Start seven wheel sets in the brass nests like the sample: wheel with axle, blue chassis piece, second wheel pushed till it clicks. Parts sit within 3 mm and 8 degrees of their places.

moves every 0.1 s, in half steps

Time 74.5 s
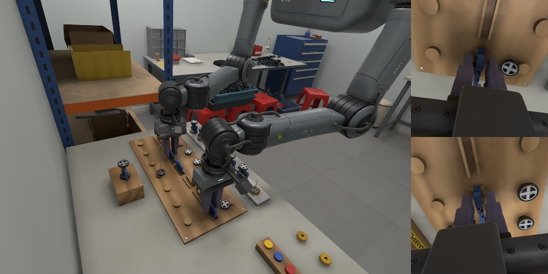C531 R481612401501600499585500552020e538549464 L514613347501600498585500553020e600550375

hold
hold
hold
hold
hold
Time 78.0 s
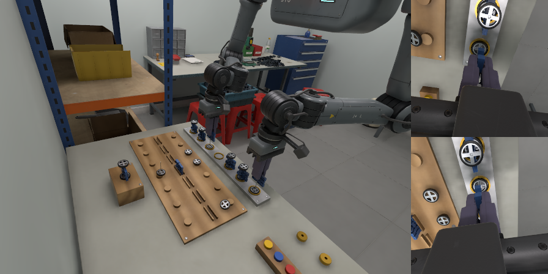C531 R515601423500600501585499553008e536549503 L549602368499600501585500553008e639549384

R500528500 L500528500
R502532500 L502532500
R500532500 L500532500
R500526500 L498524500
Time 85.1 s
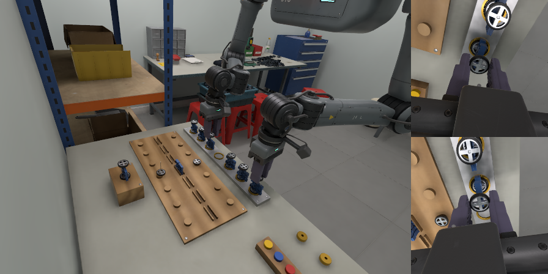C531 R516603422500600500585500552028e538550502 L550603367500600500575500566028e639548383

R500506500 L498506500
R500510502 L498510500
R500512502 L500510500
R500510502 L502510500
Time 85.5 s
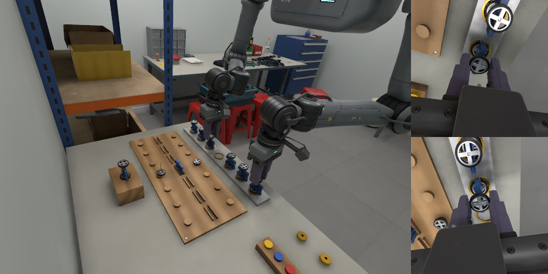C531 R516605422500600500585500552028e540550501 L550605367500600500575500566028e639548383

R500510500 L502510500
R500514502 L504514500
R502518502 L504518500
R502520504 L504520502
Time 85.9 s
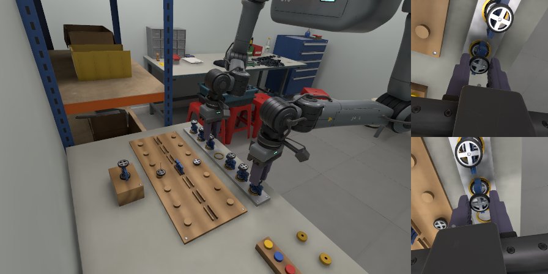C531 R516606422500600500585500552028e542550501 L550605367500600500575500566028e639548384

R502520504
hold
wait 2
L506518502
R502512504 L504514500
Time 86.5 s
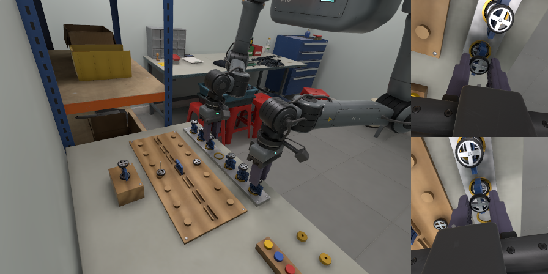C531 R516606422500600499585500552028e542550501 L550605367500600500575500566028e639548384

R502504502 L502506500
R502502502500500500510 L502502500500500498510
R500502502
L500502500
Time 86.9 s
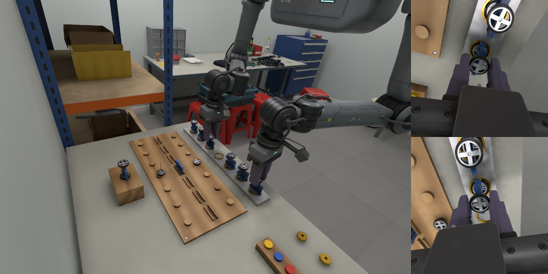C531 R516606422500600499585500552030e542550501 L550605367500600500576500566028e639549383

R500502500502500500500
hold
L500500500
R500492500 L500496500
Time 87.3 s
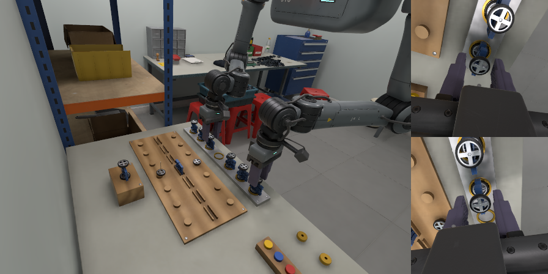C531 R516606422500600500585500552038e542550500 L550605367500600500575499566038e638549383

R500480500e470496505 L500490500
R490474488500500500478 L500482500500500500522
R471476473 L500474498500502500500
R455484453 L504470494500506500500
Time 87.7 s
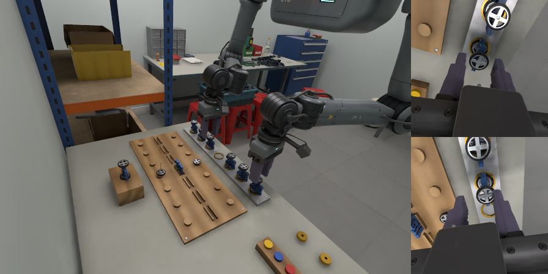C531 R513601419500600500585500552038e535550499 L550601367500600500576500565043e639549382

R440494436 L506468490500506500500
R430498426 L508472486500506500500e504498494
R428498426 L510474484500508500500
R428500426 L511476480500510500500
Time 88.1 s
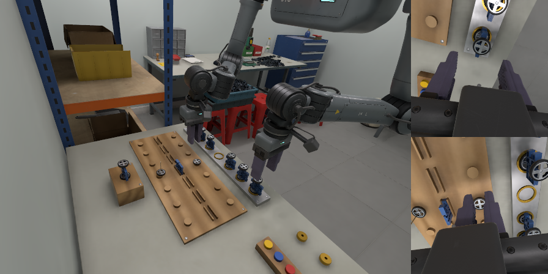C531 R498600404501600500585499552016e532550480 L552595364500600500579500561060e640548382

R428500428 L515482478500508500500
R432500430 L517486473500508500500
R436500436 L519488469500508500500
R444502446 L517492473500508500500
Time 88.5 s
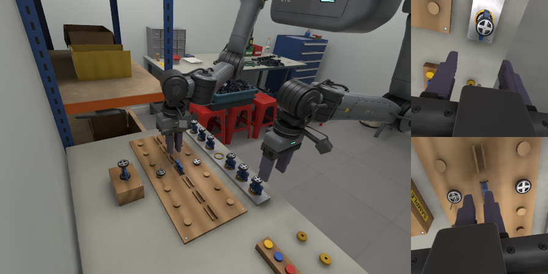C531 R483600388501600500585499552016e530545459 L555591358500600500583500556060e641548385

R457504457 L513496480500506500500
R469504469 L510498484
R481502481 L508498490498502500500
R490502490 L504498494
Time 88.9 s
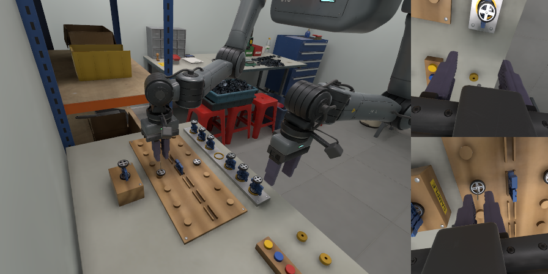C531 R476601381500600500585499552016e528540448 L558590355500600500585500553060e642547386

L502500498
hold
hold
hold
Re500506510
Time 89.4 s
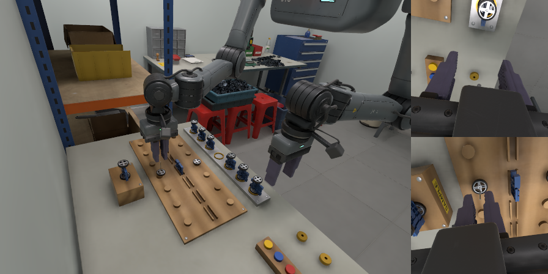C531 R476601380500600500585500552016e528540448 L558590354500600500585500553060e642547386

hold
Re500508514
R500502500
R500510502
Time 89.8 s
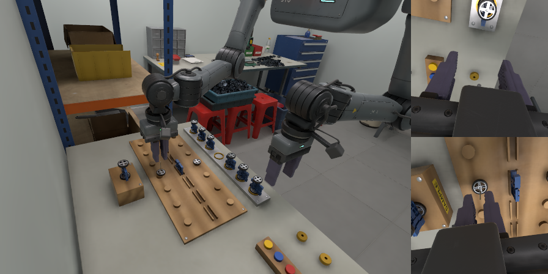C531 R475601380500600500585500552016e528542450 L558590355500600500585500553060e642548386

R500516500e506504506
R500522500
R498522504
R500516500
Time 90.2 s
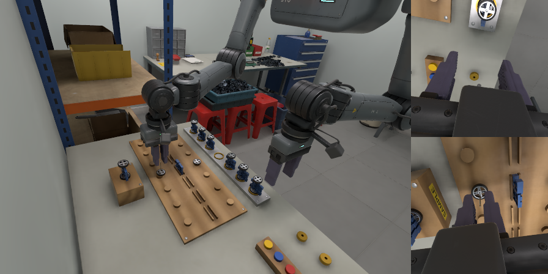C531 R475606381500600500585500552016e529542451 L558590355500600500585500553060e642547386

R500510498
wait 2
R500500500500500500484
R500500500
hold
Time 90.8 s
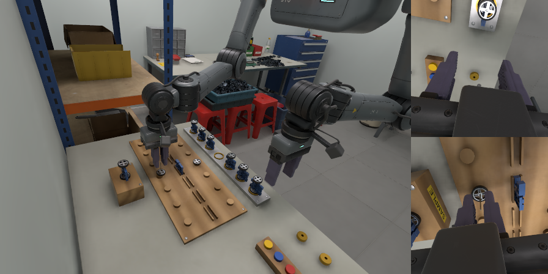C531 R475607381500600500585500552016e529542450 L558590354500600500585500553060e642547386

hold
hold
hold
R500496500
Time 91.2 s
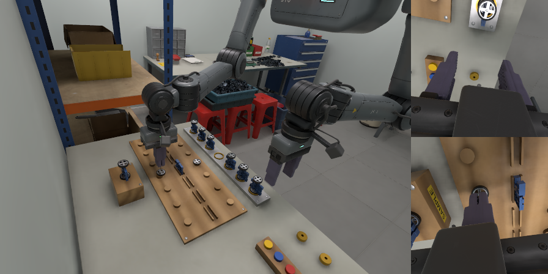C531 R475607380500600500585500552001e529542450 L558590354500600500585500553060e642547386

R502482500
R506470504
R520466515
R543470527500500500500
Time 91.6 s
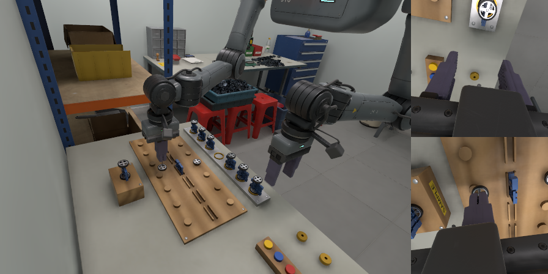C531 R477601382500600500585500552001e529543454 L558590354500600500585500553060e642547386

R569484540
R587496549
R594500555
R594502557
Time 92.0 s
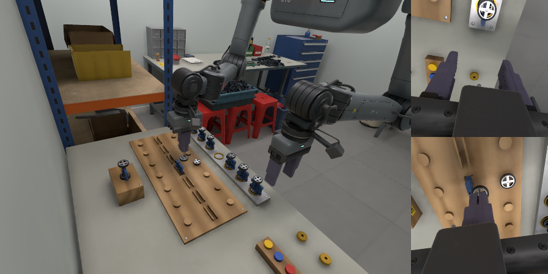C531 R495599392500600500585501552001e534549470 L558590355500600500585500553060e642547386

R592502555
R590502551
R577506546
R565510538
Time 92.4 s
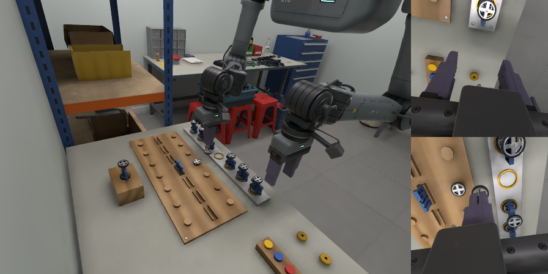C531 R515599404500600500585500552001e538551487 L558590355500600500585500553060e642547386

R551514529
R537516521
R522514513
R512512508
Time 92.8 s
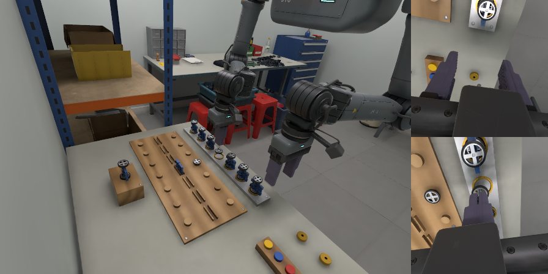C531 R523602409500600500585500552001e540551494 L558590355500600500585500553060e642547386

hold
hold
R500502500
R500512500
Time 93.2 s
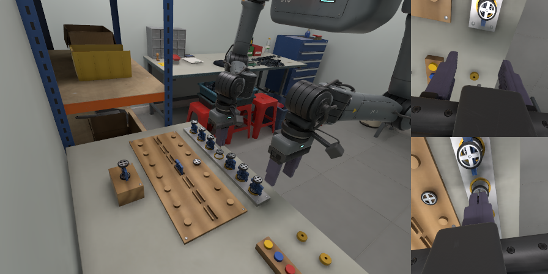C531 R524603409500600500585500552001e541551494 L558590354500600500585500553060e642547386

R500522502
R500522502
R498516500500500500511
hold
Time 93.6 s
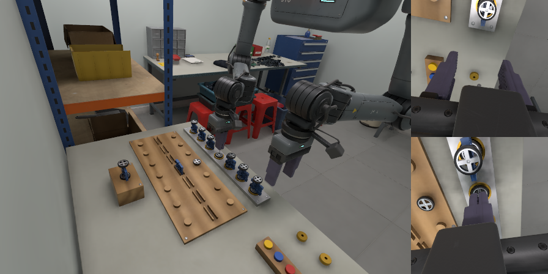C531 R524608409500600500585500552001e545552493 L558590354500600500585500553060e642547386

R500502500
hold
R500498500
R500488500
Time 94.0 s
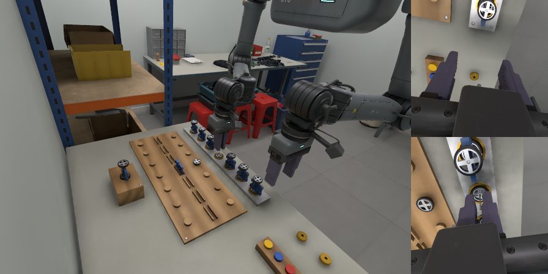C531 R524608409500600500585500552012e545552493 L558590354500600500585500553060e642547386

R498478498500500500508
R490476492
R476480485
R451488469
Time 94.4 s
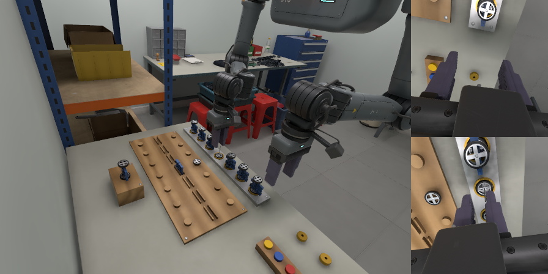C531 R521603408500600500585500552020e541551492 L558590355500600500585500553060e642547386

R431496456
R418498448
R416498446
R421502450
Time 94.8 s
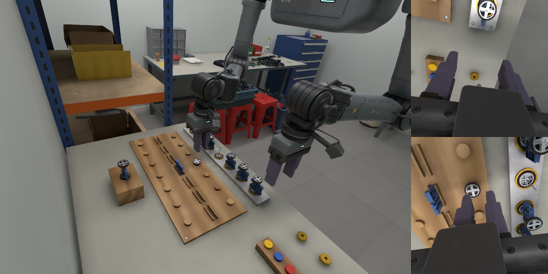C531 R504603397500600500585499552020e539551477 L558590354500600500585500553060e642547386

R429506456
R443512466
R455514473
R473514483
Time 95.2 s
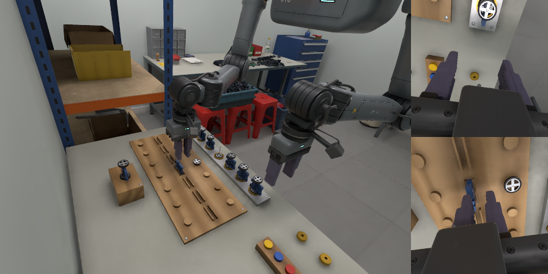C531 R491605389501600500585499552020e536548464 L558590354500600500585500553060e642547386

R486510490
hold
R498500498
hold
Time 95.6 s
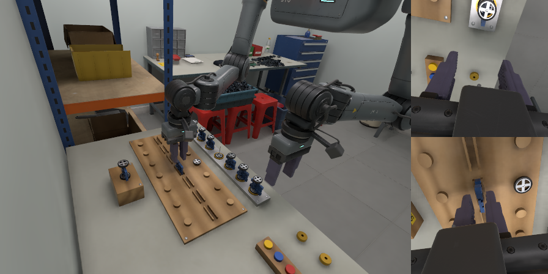C531 R489606387500600500585500552020e536548462 L558590355500600500585500553060e642547386

hold
R500510500
R500518500
R502522500
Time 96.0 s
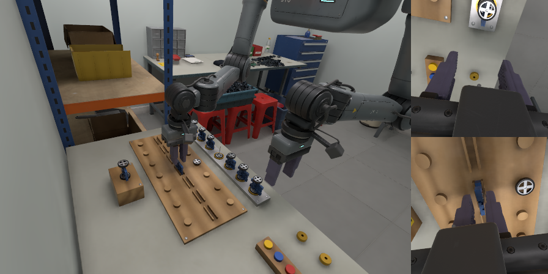C531 R489609387500600500585500552020e536548461 L558590354500600500585500553060e642547386

R500524500
R500518500
R500510500
hold
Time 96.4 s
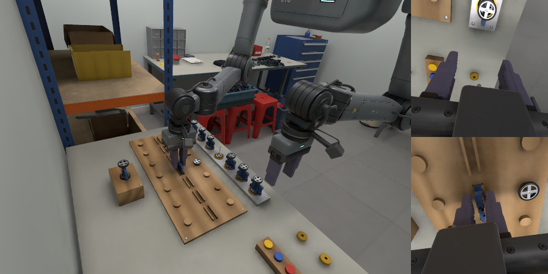C531 R489612387500600500585500552020e538547460 L558590354500600500585500553060e642547386

hold
R500500500500500500487
hold
hold
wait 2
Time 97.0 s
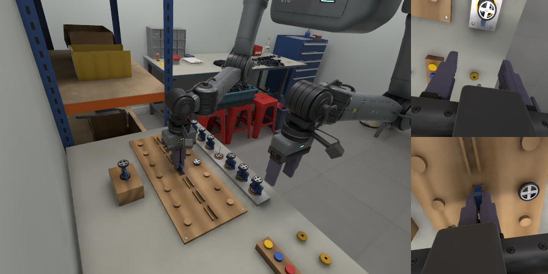C531 R489612387500600500585500552008e538547460 L558590354500600500585500553060e642547386

hold
R500498500
R500484500500500500497
R502466502
R512450508
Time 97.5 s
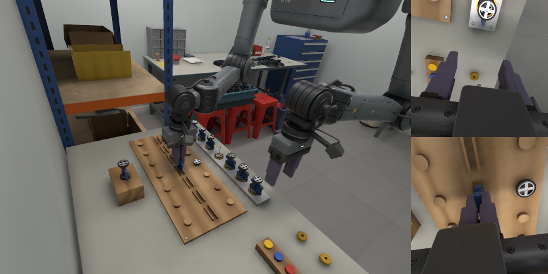C531 R489608387500600500585500552008e537548461 L558590354500600500585500553060e642547386

R527444517
R547458531
R567478542
R581492550
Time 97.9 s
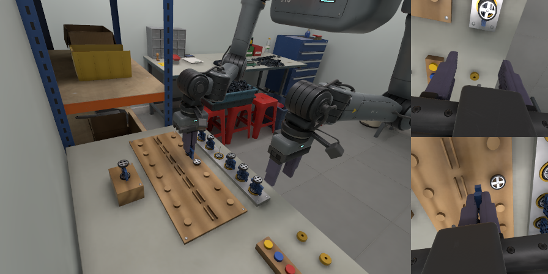C531 R499599394500600500585500552008e535550473 L558590354500600500585500553060e642547386

R588498553
R581498550
R569500544
R555500534
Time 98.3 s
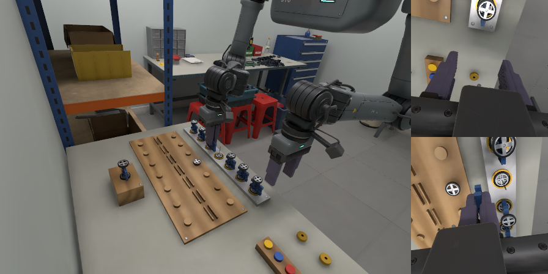C531 R517599405500600500585500553008e537551488 L558590355500600500585500553060e642547386

R543500527
R529500517
R516500510
R506500504
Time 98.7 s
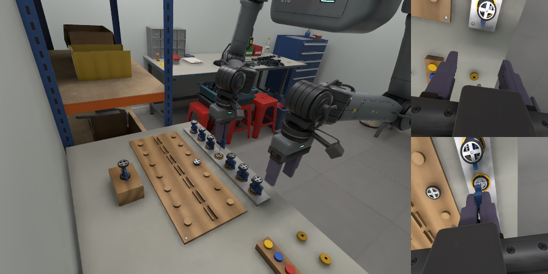C531 R524599409500600500585500552008e537551494 L558590355500600500585500553060e642547386

hold
hold
R500500500
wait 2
R500502498
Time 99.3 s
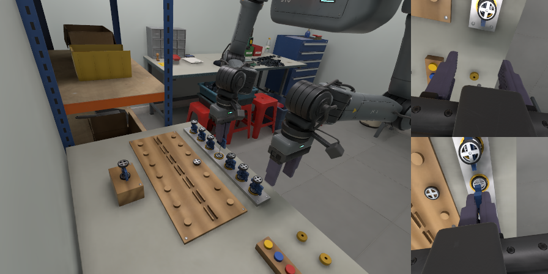C531 R524599409500600500585500552008e537551494 L558590355500600500585500553060e642547386

R500506498
R500508500
R500510502
R500510500
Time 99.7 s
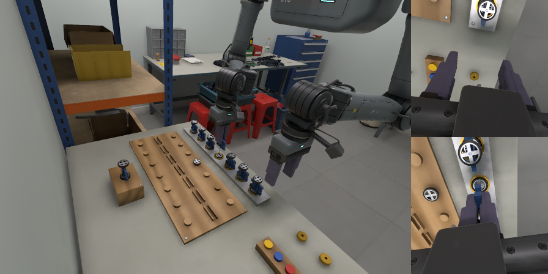C531 R524601409500600500585500552008e538551494 L558590355500600500585500553060e642547386

hold
R500502500
hold
hold
R500512500
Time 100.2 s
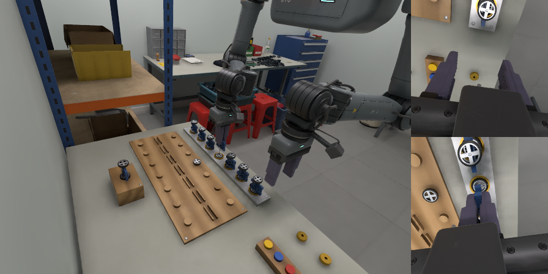C531 R524601409500600500585500552008e539551494 L558590355500600500585500553060e642547386

R500526500
R502532500
R502534500
R500526500
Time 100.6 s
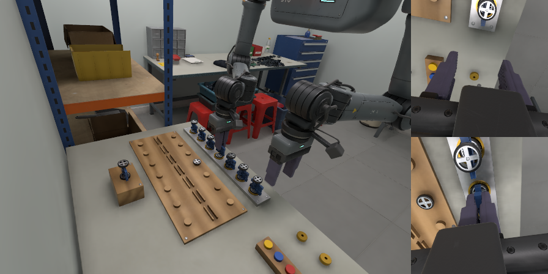C531 R524608409500600500585500552008e544552493 L558590354500600500585500553060e642547386

R500514498500500502510
R498506500
hold
hold
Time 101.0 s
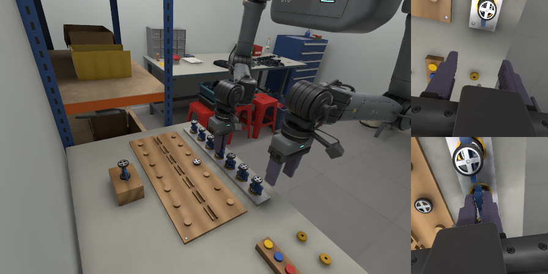C531 R524610409500600500585500552018e545552493 L558590354500600500585500553060e642547386

hold
hold
R500498500
R500486500
R498474498500500500522
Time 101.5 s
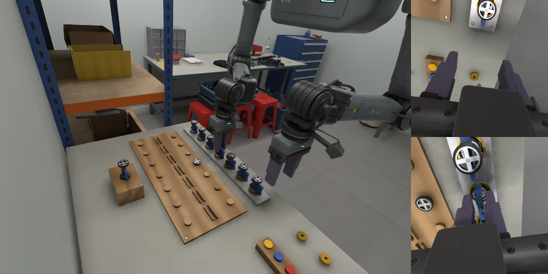C531 R524608409499600500585500553018e544552493 L558590354500600500585500553060e642547386

R490468494
R478468485
R459480471
R443494460
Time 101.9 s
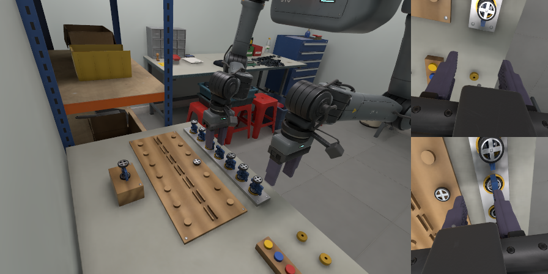C531 R517602404500600500585500553040e539551489 L558590355500600500585500553060e642547386

R441506458
R447518464
R457528473
R469532481
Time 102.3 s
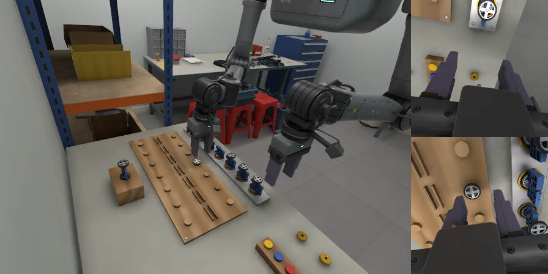C531 R506607397500600501585500552040e540551477 L558590354500600500585500553060e642547386

R482526489
R492516494
hold
R500502500
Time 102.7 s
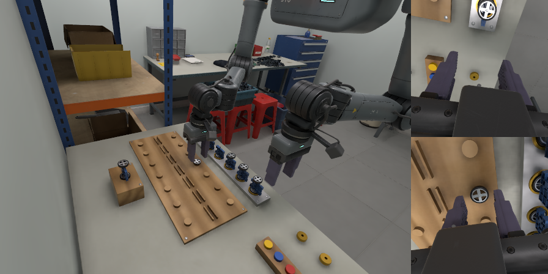C531 R504610396500600500585500553040e542551474 L558590354500600500585500553060e642547386

hold
hold
R500508500
R500518500
R500522500
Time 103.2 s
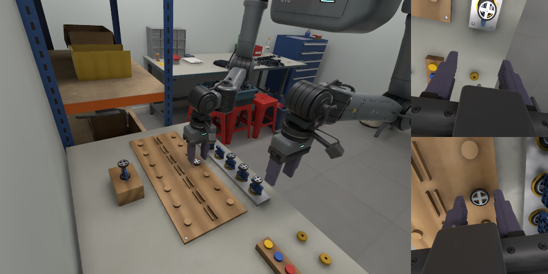C531 R504613396500600500585500552040e543551473 L558590354500600500585500553060e642547386

R500520500
R500514500
R500508500
R500504500
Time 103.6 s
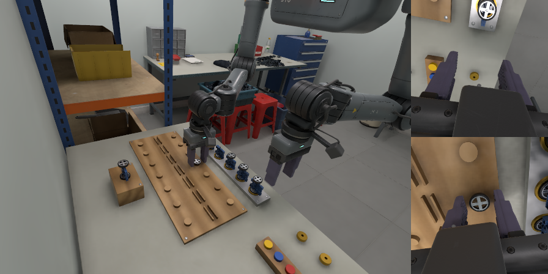C531 R505616396500600500585500552040e545551472 L558590354500600500585500553060e642547386

hold
hold
R500500500500500500460
hold
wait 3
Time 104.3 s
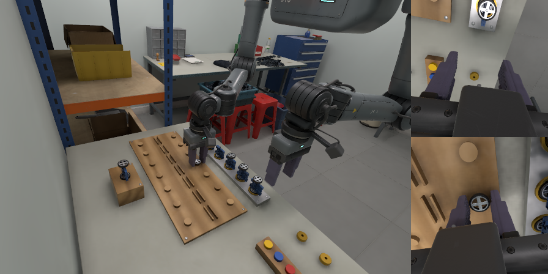C531 R505616396500600500585500552028e545551472 L558590354500600500585500553060e642547386

hold
R500498500
R500486500
R502470502
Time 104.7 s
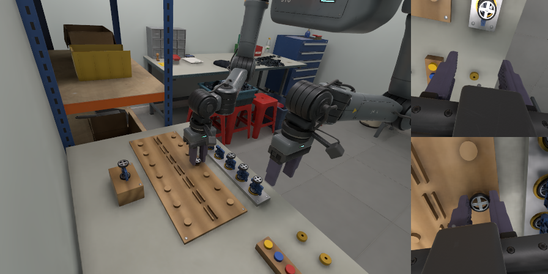C531 R505613396500600500585500553028e545551473 L558590354500600500585500553060e642547386

R508458506
R518452511
R533460519
R543474527500500498500
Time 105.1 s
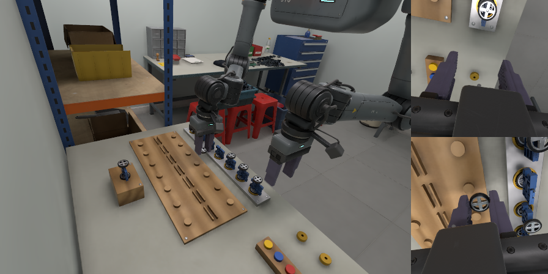C531 R510604399499600500585501553028e540551479 L558590354500600500585500553060e642547386

R553488534
R559496536
R553500532e507500546
R541500525e507498536
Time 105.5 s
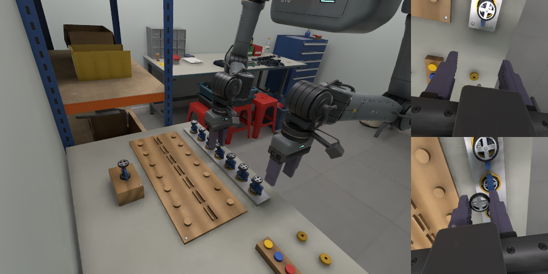C531 R522603407500600500585500553028e540552490 L558590355500600500585500553060e642548386

R526500515
R514500508
R506500504
hold
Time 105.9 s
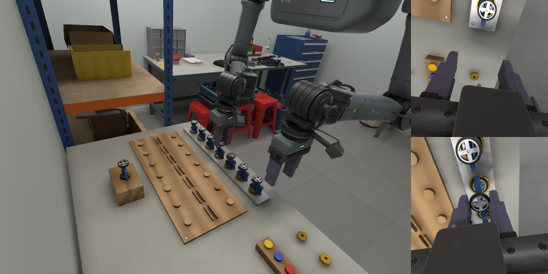C531 R525603408500600500585500553028e540551493 L558590355500600500585500553060e642547386

hold
hold
R500506500
R500510500500500502500
R502512500
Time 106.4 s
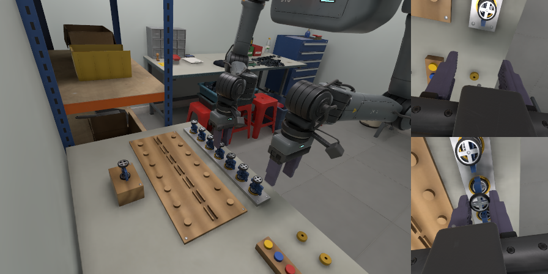C531 R525604408500600500585500553028e541551493 L558590354500600500585500553060e642547386

R500512500
R500512502
R500514502
R502518504
